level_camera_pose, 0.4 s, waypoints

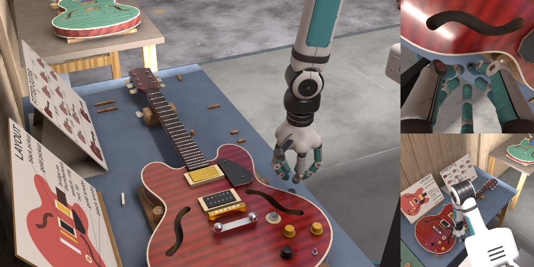R 205 703 855, 0 100 0, -3 1 100, 27, tips 0 -22 146, 20 -7 146, 13 17 146, -13 18 146, -21 -7 146. Base. Camera 802, -2 56 83, 100 3 0
R551676464500600500497501600027t500500500i500500500m500500500r500500500l500500500 B500500500

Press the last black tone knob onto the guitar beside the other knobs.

R553686471500600500490500599028
